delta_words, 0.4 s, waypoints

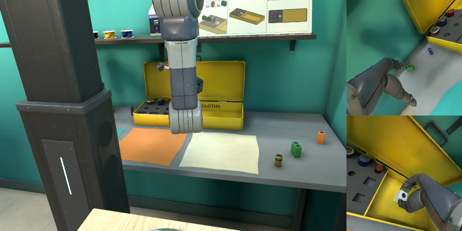R 52 374 1043, 2 100 5, 37 -5 93, 23, tips 15 27 124, 24 64 126, 6 65 125, -10 43 56, -22 42 51. L -395 363 1144, 0 100 0, -51 0 -86, 96, tips 15 12 123, 21 -106 124, 4 -106 125, -13 -107 122, -28 -104 102. Base. Camera 480, -2 39 92, 100 6 0

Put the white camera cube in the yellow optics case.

R left 75 down 4 away 38 ccw 5 close 15t502519494i499488496m500492496r500500500l501500501 L right 0 B500500500
